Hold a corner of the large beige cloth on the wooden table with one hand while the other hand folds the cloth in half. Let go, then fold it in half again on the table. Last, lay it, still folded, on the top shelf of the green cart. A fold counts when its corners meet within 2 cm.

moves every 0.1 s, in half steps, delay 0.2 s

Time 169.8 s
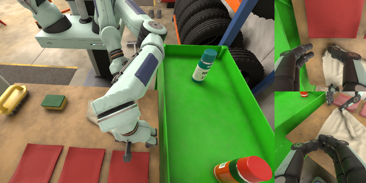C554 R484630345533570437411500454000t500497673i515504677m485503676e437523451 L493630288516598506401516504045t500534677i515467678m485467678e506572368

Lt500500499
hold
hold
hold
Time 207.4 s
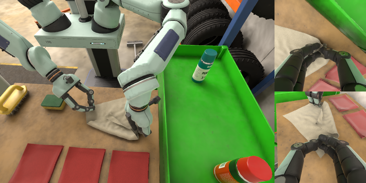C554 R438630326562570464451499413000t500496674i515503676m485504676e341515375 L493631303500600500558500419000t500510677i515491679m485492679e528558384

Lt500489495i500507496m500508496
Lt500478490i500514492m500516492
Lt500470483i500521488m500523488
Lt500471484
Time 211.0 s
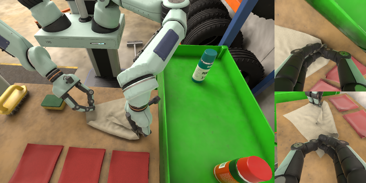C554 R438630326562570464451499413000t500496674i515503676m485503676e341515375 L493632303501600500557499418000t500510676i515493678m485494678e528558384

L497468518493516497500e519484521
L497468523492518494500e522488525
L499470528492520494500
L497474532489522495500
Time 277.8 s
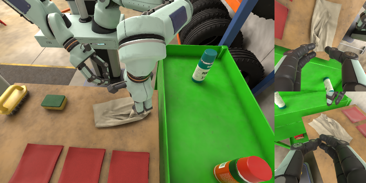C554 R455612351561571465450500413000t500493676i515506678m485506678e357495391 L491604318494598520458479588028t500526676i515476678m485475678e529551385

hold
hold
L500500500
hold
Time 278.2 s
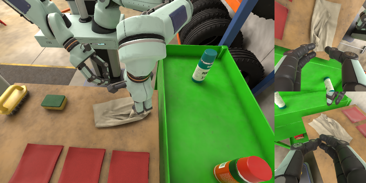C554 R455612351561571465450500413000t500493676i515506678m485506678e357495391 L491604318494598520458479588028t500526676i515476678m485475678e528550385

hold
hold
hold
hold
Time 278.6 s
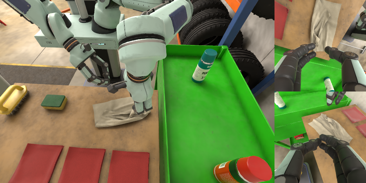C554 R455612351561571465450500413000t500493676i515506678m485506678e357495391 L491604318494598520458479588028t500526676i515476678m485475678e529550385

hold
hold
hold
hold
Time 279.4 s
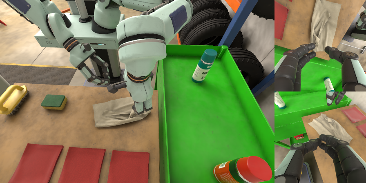C554 R455612351561571465450500413000t500493676i515506678m485506678e357495391 L491604318494598520458479588028t500526676i515476678m485475678e529550385

hold
hold
hold
hold
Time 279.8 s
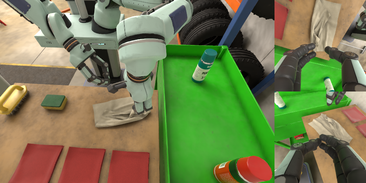C554 R455612351561571465450500413000t500493676i515506678m485506678e357495391 L491604318494598520458479588028t500526676i515476678m485475678e529550385

hold
hold
hold
hold
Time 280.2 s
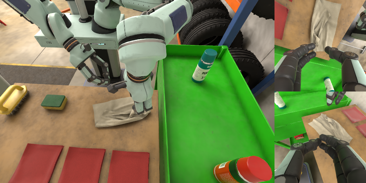C554 R455612351561571465450500413000t500493676i515506678m485506678e357495391 L491604318494598520458479588028t500526676i515476678m485475678e529550385

hold
hold
hold
hold
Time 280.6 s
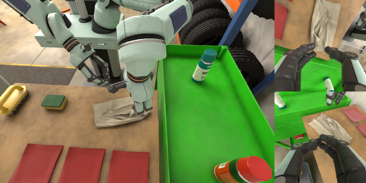C554 R455612351561571465450500413000t500493676i515506678m485506678e357495391 L491604318494598520458479588028t500526676i515476678m485475678e529550385

hold
hold
R505504498500502500500 L507504503499502502500i500501500
R511510496498508499500 L517508505497502503500t500496500i500504500m500504500
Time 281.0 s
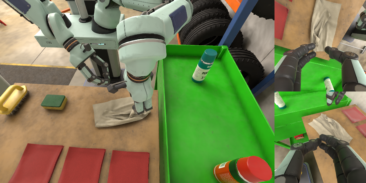C554 R455612351561571465450500413000t500493676i515506678m485506678e357495391 L491604318494598520458479588028t500526676i515476678m485475678e529550385

R520518493497516497500e544508499 L532518507495504507500i500504500
R526524489497522497500 L541524511492506509500t500496500i500504500m500504500
R532528487495526496500 L549530512491508511500t500496500i500505500m500504500
R534532486495528496500 L553530514491508511500t500496500m500504500
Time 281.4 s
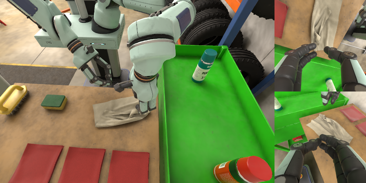C554 R458615350560569459444500417000t500493676i515506678m485506678e362496390 L495607319491598517461480590021t500522676i515479678m485478678e532553388

R532532487495526496500 L551528513491508511500t500496500i500505500m500504500e531554539
R529526488493524495500 L547526512492508509500t500496500i500505500m500504500e525552537
R521520492495518496500 L535520509492506508500t500496500i500505500m500504500e517542527
R514512493497512497500 L522512505496504505500t500496500i500505500m500504500
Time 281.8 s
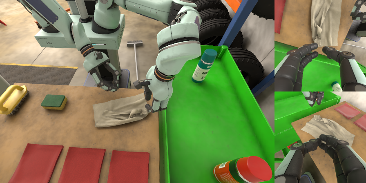C554 R464620347554567448431500428000t500493676i515506678m485506678e376501391 L504612322484598512467484593012t500518676i515484678m485482678e539564397

R505508498 L509508504t500496500i500505500m500504500
R502502501500502500500 Lt500496500i500505500m500504500
Lt500496500m500504500
Lt500496500m500504500
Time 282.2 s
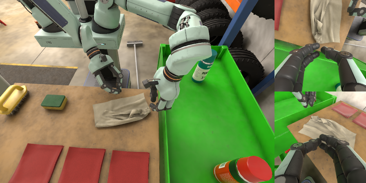C554 R467624346550564442424500435000t500493676i515506678m485506678e384505391 L510616323481598509470486594001t500512676i515490678m485487678e542570401

Lm500504500
Lt500496498i500505498m500503499
Lt500487494i500512495m500510496
Lt500478488i500518491m500517492
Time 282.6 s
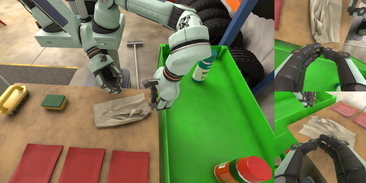C554 R467624346550564442424500435000t500493676i515506678m485506678e384504391 L510616323481598509470486594000t500508676i515493678m485492678e542570401

Lt500481489i500516492m500515493
Lt500489494i500510495m500508496
Lt500494497i500505498m500503498
Lt500499500i500501500m500499500
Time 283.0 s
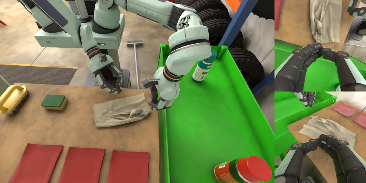C554 R467623346550564442424500435000t500493676i515506678m485506678e384504391 L510616323481598509470486594000t500504674i515496677m485495676e542570401

Lt500502501i500499501m500497501
Lt500502500
hold
Li500500499
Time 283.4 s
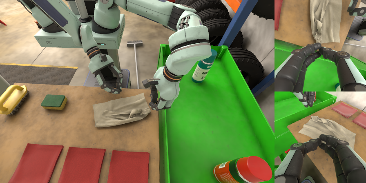C554 R467623346550564442424500435000t500493676i515506678m485506678e384504391 L510616323481598509470486594000t500506675i515494678m485493677e542570401

Lm500501500
hold
hold
Lt500499500
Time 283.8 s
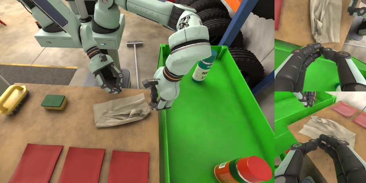C554 R467623346550564442424500435000t500493676i515506678m485506678e384504391 L510616323481598509470486594000t500508675i515494677m485492677e542570401

Li500501500
hold
hold
Lt500499500
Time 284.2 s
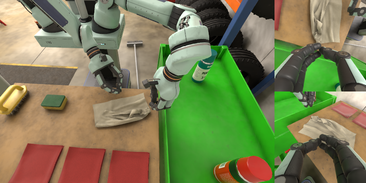C554 R467623346550564442424500435000t500493676i515506678m485506678e384504391 L510616323481598509470486594000t500507675i515494677m485493677e542570401

hold
hold
hold
hold
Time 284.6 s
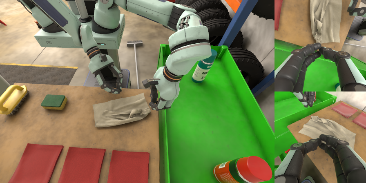C554 R467623346550564442424500435000t500493676i515506678m485506678e384504391 L510616323481598509470486594000t500507675i515494677m485493677e542570401

hold
hold
hold
hold
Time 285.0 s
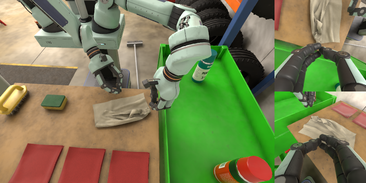C554 R467623346550564442424500435000t500493676i515506678m485506678e384504391 L510616323481598509470486594000t500507675i515494677m485493677e542570401

hold
hold
hold
hold
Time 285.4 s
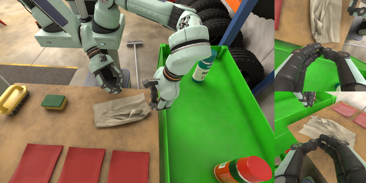C554 R467623346550564442424500435000t500493676i515506678m485506678e384504391 L510616323481598509470486594000t500507675i515494677m485493677e542570401

hold
hold
hold
hold
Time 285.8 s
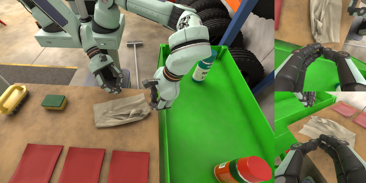C554 R467623346550564442424500435000t500493676i515506678m485506678e384504391 L510616323481598509470486594000t500507675i515494677m485493677e542570401

hold
hold
hold
hold
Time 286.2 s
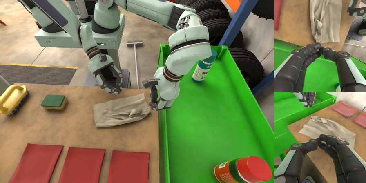C554 R467623346550564442424500435000t500493676i515506678m485506678e384504391 L510616323481598509470486594000t500507675i515494677m485493677e542570401

hold
hold
hold
hold
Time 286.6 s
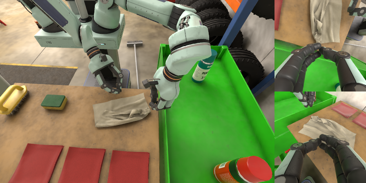C554 R467623346550564442424500435000t500493676i515506678m485506678e384504391 L510616323481598509470486594000t500507675i515494677m485493677e542570401

hold
hold
hold
hold
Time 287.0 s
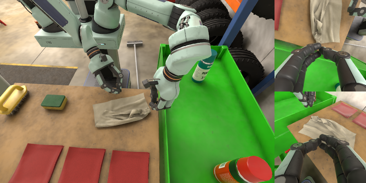C554 R467623346550564442424500435000t500493676i515506678m485506678e384504391 L510616323481598509470486594000t500507675i515494677m485493677e542570401

hold
hold
hold
hold
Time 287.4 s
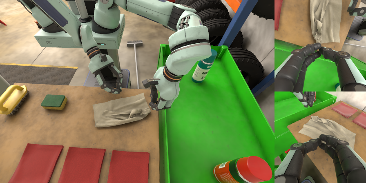C554 R467623346550564442424500435000t500493676i515506678m485506678e384504391 L510616323481598509470486594000t500507675i515494677m485493677e542570401

hold
hold
hold
hold
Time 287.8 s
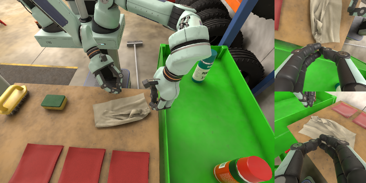C554 R467623346550564442424500435000t500493676i515506678m485506678e384504391 L510616323481598509470486594000t500507675i515494677m485493677e542570401

hold
hold
hold
hold
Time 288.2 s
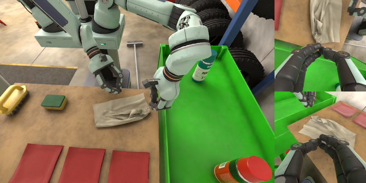C554 R467623346550564442424500435000t500493676i515506678m485506678e384504391 L510616323481598509470486594000t500507675i515494677m485493677e542570401

hold
hold
hold
hold
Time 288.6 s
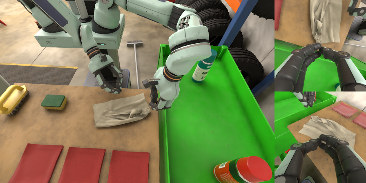C554 R467623346550564442424500435000t500493676i515506678m485506678e384504391 L510616323481598509470486594000t500507675i515494677m485493677e542570401

hold
hold
hold
hold
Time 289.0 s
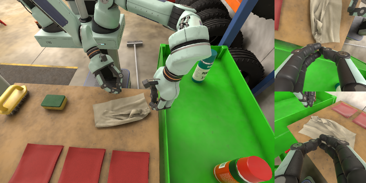C554 R467623346550564442424500435000t500493676i515506678m485506678e384504391 L510616323481598509470486594000t500507675i515494677m485493677e542570401

hold
R496500494498498499500 L492500494
R495500487498496499500 L480500485505498498500
R491500481498494499500 L463500473510496498500
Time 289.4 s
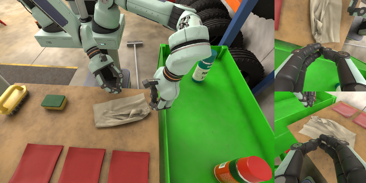C554 R467623346550564442424500435000t500493676i515506678m485506678e384504391 L510616323481598509470486594000t500507675i515494677m485493677e542570401

R489500476499490497500 L453500462512494497500
R487500470499488497500 L445502457515494496500
R483500464499486497500 L441504455518492494500e430478424
R483500462497484497500 L438502456518492494500
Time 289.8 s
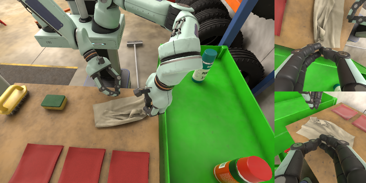C554 R465624341554563444428500431000t500493676i515506678m485506678e379506388 L502616317482597516467479592000t500507675i515494677m485493677e536566393

R482498460497482497500 L440504457515494496500
R482500460497482497500 L441506464515496496500
R482500460498482495500 L446510475512496497500
R484500461498484495500 L449516487509496499500
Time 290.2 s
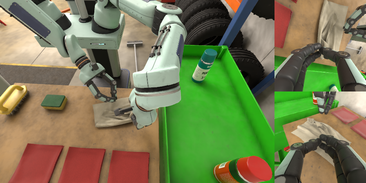C554 R462623333561561450436500423000t500493676i515506678m485506678e369510382 L490617308484595528462468587000t500507675i515494677m485493677e520561377

R483498462497484497500 L455520498508498501500
R487500470499486497500 L459522504506500502500
R488500473499490497500 L463520504505500504500
R490500478499492497500 L471514503
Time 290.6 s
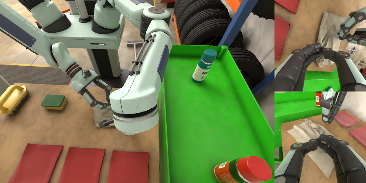C554 R459623325568559456446500416000t500493676i515506678m485506678e356517376 L479620306484592535460462583000t500507675i515494677m485493677e508560369

R492500483499494497500 L481508503502500501500
R497498492499496497500 L490504502
L497502501
R500500500
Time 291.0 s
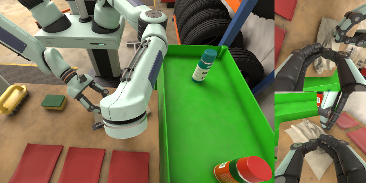C554 R458623321571558459450500413000t500493676i515506678m485506678e349522373 L474623306483591536461460583000t500507675i515494677m485493677e506562367

hold
hold
hold
hold
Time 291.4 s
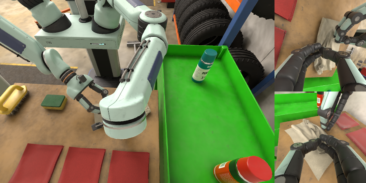C554 R457623321571557459451500413000t500493676i515506678m485506678e347523372 L474623306483591537461460583000t500507675i515494677m485493677e505562367

hold
hold
hold
hold
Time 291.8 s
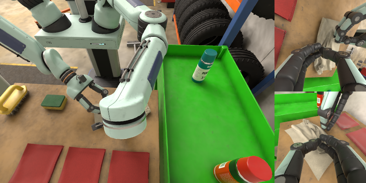C554 R457623321571557459451500413000t500493676i515506678m485506678e347523372 L474623306483591537461460583000t500507675i515494677m485493677e505562367

hold
hold
hold
hold
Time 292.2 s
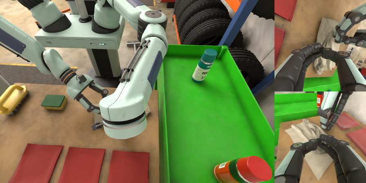C554 R457623321571557459451500413000t500493676i515506678m485506678e347523372 L474623306483591537461460583000t500507675i515494677m485493677e505562367

hold
hold
hold
hold
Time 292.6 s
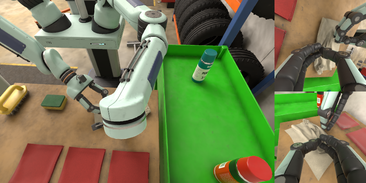C554 R457623321571557459451500413000t500493676i515506678m485506678e347523372 L474623306483591537461460583000t500507675i515494677m485493677e505562367

hold
hold
hold
hold
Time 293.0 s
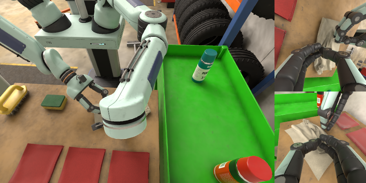C554 R457623321571557459451500413000t500493676i515506678m485506678e347523372 L474623306483591537461460583000t500507675i515494677m485493677e505562367

hold
hold
hold
hold
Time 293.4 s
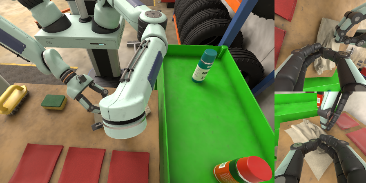C554 R457623321571557459451500413000t500493676i515506678m485506678e347523372 L474623306483591537461460583000t500507675i515494677m485493677e505562367

hold
hold
hold
hold
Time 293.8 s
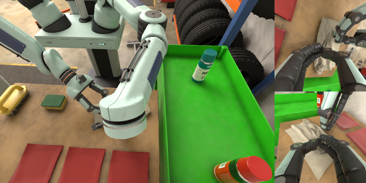C554 R457623321571557459451500413000t500493676i515506678m485506678e347523372 L474623306483591537461460583000t500507675i515494677m485493677e505562367

hold
hold
hold
R504504502 L502502501
